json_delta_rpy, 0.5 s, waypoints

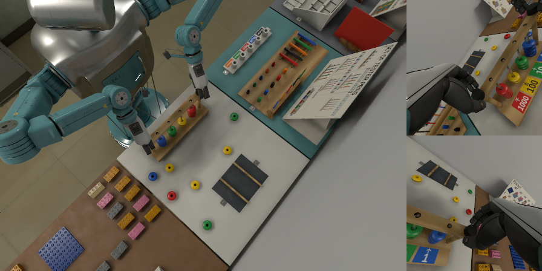R 450 -144 1000, -1 0 -100, 94 -35 -1, 35, tips 15 22 124, 21 72 125, 4 72 125. L 450 138 999, 0 1 -100, -93 36 0, 35, tips 16 -23 125, 21 -72 125, 4 -72 125. Base. Camera 772 -205 1882, -20 23 -95, 75 67 1

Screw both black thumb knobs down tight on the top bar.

{"right": {"position": {"x": 0.7, "y": -0.3, "z": 0.9}, "rotation": {"roll": 0.0, "pitch": -0.1, "yaw": 27.4}, "grip": 0.33, "thumb": {"thumb_x": 0.5, "thumb_y": 1.5, "thumb_z": -0.3}, "index": {"index_x": 0.0, "index_y": -1.4, "index_z": -0.5}, "middle": {"middle_x": -1.0, "middle_y": -1.9, "middle_z": -0.5}}, "left": {"position": {"x": 1.5, "y": 0.1, "z": 1.6}, "rotation": {"roll": -0.4, "pitch": -0.1, "yaw": 27.8}, "grip": 0.33, "thumb": {"thumb_x": 0.0, "thumb_y": -0.7, "thumb_z": 0.0}, "index": {"index_x": 0.0, "index_y": 2.5, "index_z": 0.5}, "middle": {"middle_x": 0.0, "middle_y": 3.0, "middle_z": -0.3}}, "base": {"forward": -0.1, "left": 0.0, "turn_left": 0.0}}
